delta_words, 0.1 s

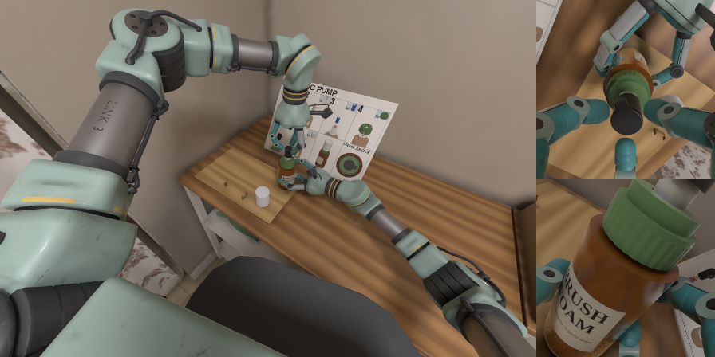R 76 504 497, -77 19 61, 62 0 78, 52, tips 0 -54 148, 20 14 148, -18 15 148. L 64 379 483, -1 100 2, 47 3 -88, 31, tips 0 25 146, 20 -11 146, -20 -12 146. Base. Head 20 47. Camera 1366, 0 74 68, 100 0 0

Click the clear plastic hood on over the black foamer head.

R right 0 tipaway 0 close 15t500524497i496487497m503487497 L left 3 up 37 near 3 cw 1 tipleft 1 open 44t500526501i523487501m477487501 B500500500
